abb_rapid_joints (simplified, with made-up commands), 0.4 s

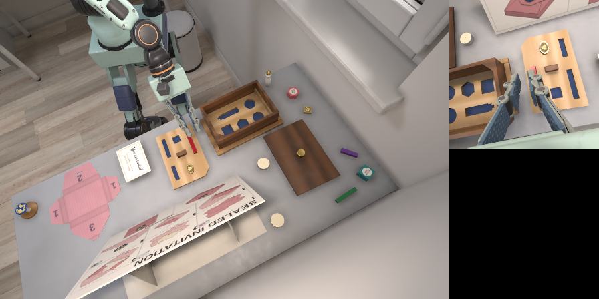R joints 16 24 58 134 87 -27 97, 442 251 91, 50 19 -84, 36 -93 0, 17. Torso joints 268. Base. Camera 810 380 748, -39 -5 -92, 10 99 -9
MoveAbsJ [15.9,23.7,58.2,133.7,87.3,-26.9,97.5], v10, fine, tool0;
g_MoveTo 17.0;
Set_torso [267.9];
Set_base [0.0,0.0,0.0];

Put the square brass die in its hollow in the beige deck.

MoveAbsJ [13.6,25.0,64.7,126.8,100.5,-27.0,78.0], v300, fine, tool0;
g_MoveTo 40.0;
